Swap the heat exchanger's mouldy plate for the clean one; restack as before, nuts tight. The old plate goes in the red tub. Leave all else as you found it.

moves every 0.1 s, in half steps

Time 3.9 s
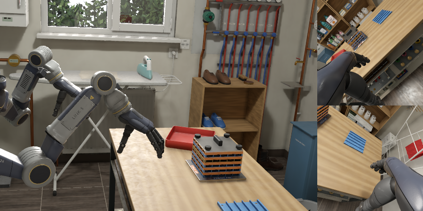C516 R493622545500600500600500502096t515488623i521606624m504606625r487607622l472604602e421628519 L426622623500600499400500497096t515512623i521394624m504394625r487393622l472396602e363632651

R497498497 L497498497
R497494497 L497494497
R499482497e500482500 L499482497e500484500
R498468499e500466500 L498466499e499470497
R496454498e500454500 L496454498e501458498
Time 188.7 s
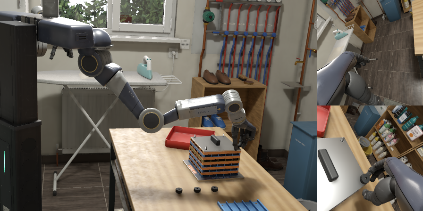C516 R588651645500600500566500575028t514527624i524574626m506567625r490540566l478539560e499621615 L382596774500600499434500425096t515512623i521394624m504394625r487393622l472396602e318606749

R455498533i500492499
R481500536i500495499
R513500532i500499500m500492498
R532498507i500501500m500497499
R535500479m500499500
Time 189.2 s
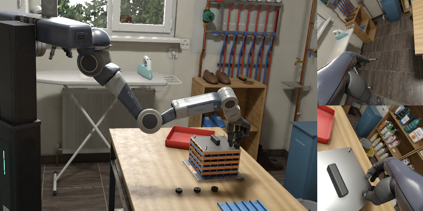C516 R586651652500600500566500575024t515527624i524566625m506566625r490540566l478539560e499622618 L382596775500600499434500425096t515512623i521394624m504394625r487393622l472396602e318606749

R537498467m500501501
R537498463
R515498460t493506499m500501500
R483500466t497504499
R464500491t500501500
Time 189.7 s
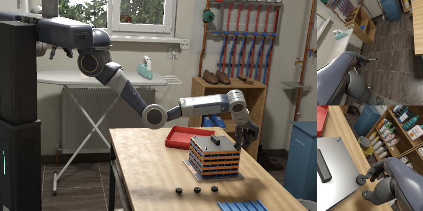C516 R591651643499600500566500575026t514527624i524567625m506567625r490540566l478539560e502618616 L382596775500600499433500425096t515512623i521394624m504394625r487393622l472396602e318606749

R459496521e474528495
R453498535
R455498533i500492499
R481500536m500495499
R513500532i500499500m500492498
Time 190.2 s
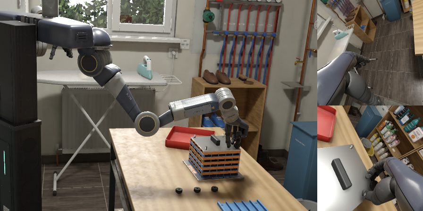C516 R583651650500600500566500575026t515527625i524566625m506569626r490540566l478539560e496624616 L382596775500600499434500425096t515512623i521394624m504394625r487393622l472396602e318606749

R532498507m500497499
R535500479i500501500m500499500
R537498467m500501500
R537498463
R513498462t493506498m500501500
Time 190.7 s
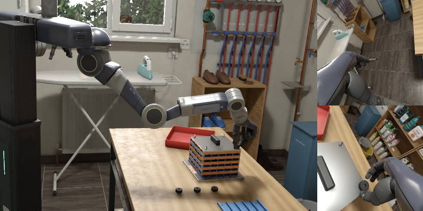C516 R592651647499600500566500575028t517523625i524567625m506567625r490540566l478539560e503617617 L381596775500600499433500425096t515512623i521394624m504394625r487393622l472396602e318606749

R483500466t497504499
R464500491t499501499
R461496521t501499500
R453498535
R455500533i501492499
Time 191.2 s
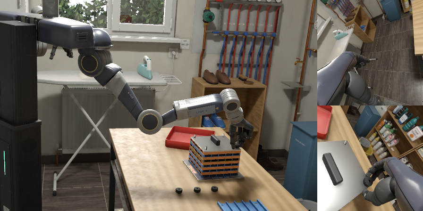C516 R586650647501600500566500575030t515526624i524570626m506572626r490540566l478539560e498623616 L382596775500600499434500425096t515512623i521394624m504394625r487393622l472396602e318606749

R481500536m501495499
R513500534i500499500m500493498
R532498507i500501500m500497499
R535500477m500499500
R537498465m500501500
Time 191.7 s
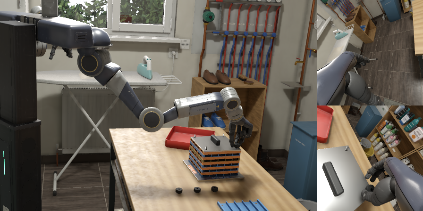C516 R588651650499600500566501575028t517523625i524567625m506566625r490540566l478539560e501620618 L382596775500600499433500425096t515512623i521394624m504394625r487393622l472396602e318606749

R539498469m500501501
R524498485t498506499
R508498494t499503500
Rt500501500
hold
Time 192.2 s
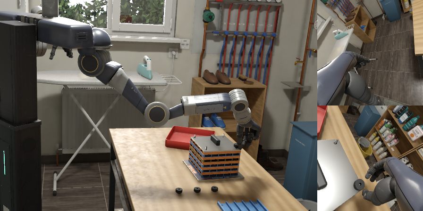C516 R594651646500600500566500575025t515527624i524567625m506567626r490540566l478539560e504615618 L382596775500600499434500425096t515512623i521394624m504394625r487393622l472396602e318606749

R492498500
R474500505e482522490
R458502509t500503500i500497500m500495500
R466502507t500499500i500496500
Ri500496500m500494500
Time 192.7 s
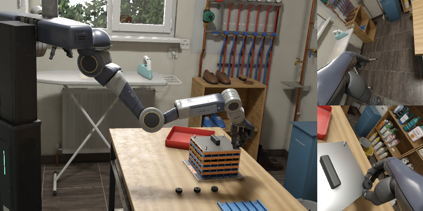C516 R588651648500600500566500575022t515527624i524565625m506564626r490540566l478539560e500621616 L382596774500600499434500425096t515512623i521394624m504394625r487393622l472396602e318606749

R496498502i500495500m500499499
Rt501503500i499499500m500498499
Rt501508499i499498499m500496498r500500499l501500498
Rt501511498i499498499m500494498r500500497
Rt501507498m500495498l501500497
